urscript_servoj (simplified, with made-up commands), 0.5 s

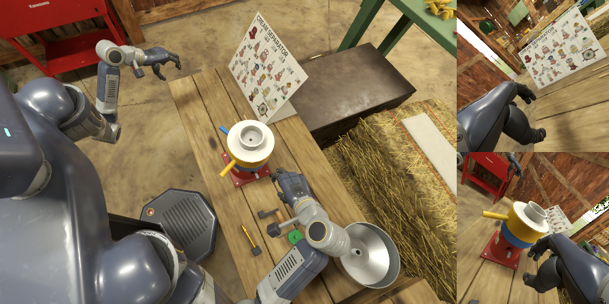R joints 70 56 -62 99 95 -85 -45, 447 -229 216, 8 22 -97, 42 88 23, 32, tips 15 24 124, 24 70 125, 6 70 125, -10 40 66, -22 39 59. L joints 85 31 -43 119 49 -88 -14, 422 398 217, 26 0 -96, -96 0 -26, 60, tips 15 -9 124, 23 -84 126, 7 -84 125, -10 -40 66, -21 -39 59. Torso joints 536. Base. Camera 229 -263 864, 23 32 -92, 80 -60 -1
right: servoj([1.2303, 0.9687, -1.0749, 1.7310, 1.6547, -1.4884, -0.7819])
right: rq_move(170)
right: set_thumb([0.015, 0.024, 0.124])
right: set_index([0.024, 0.070, 0.125])
right: set_middle([0.006, 0.070, 0.125])
right: set_ring([-0.010, 0.040, 0.066])
right: set_little([-0.022, 0.039, 0.059])
left: servoj([1.4828, 0.5455, -0.7477, 2.0782, 0.8506, -1.5377, -0.2416])
left: rq_move(95)
left: set_thumb([0.015, -0.009, 0.124])
left: set_index([0.023, -0.084, 0.126])
left: set_middle([0.007, -0.084, 0.125])
left: set_ring([-0.010, -0.040, 0.066])
left: set_little([-0.021, -0.039, 0.059])
set_torso([0.536])
set_base([0.000, 0.000, 0.0000])

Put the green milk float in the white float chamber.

right: servoj([1.3561, 0.9320, -1.1745, 1.5250, 1.5724, -1.5482, -1.0947])
right: set_thumb([0.015, 0.023, 0.124])
right: set_index([0.024, 0.071, 0.125])
right: set_middle([0.006, 0.071, 0.125])
right: set_little([-0.021, 0.039, 0.059])
left: servoj([1.4814, 0.5484, -0.7468, 2.0784, 0.8512, -1.5388, -0.2391])
left: rq_move(94)
left: set_index([0.023, -0.085, 0.126])
left: set_middle([0.006, -0.084, 0.125])
set_base([0.000, 0.000, -0.0002])
